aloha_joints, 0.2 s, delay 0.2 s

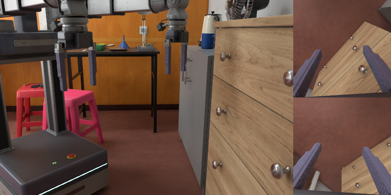R joints 3 134 170 0 -90 -3, 754 -213 779, 0 0 -100, 0 100 0, 80. L joints 0 155 187 0 -90 0, 793 170 779, 0 0 -100, 0 100 0, 80. Torso joints 528. Camera 1357 -586 922, -66 70 -26, 73 68 0
[0.000, 0.155, 0.187, 0.000, -1.571, 0.000, 1.00, 0.061, 0.134, 0.170, 0.000, -1.571, -0.061, 1.00, 0.528]

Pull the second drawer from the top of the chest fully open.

[0.006, 0.156, 0.189, 0.000, -1.536, 0.055, 0.69, 0.062, 0.134, 0.169, 0.000, -1.572, -0.062, 1.00, 0.527]
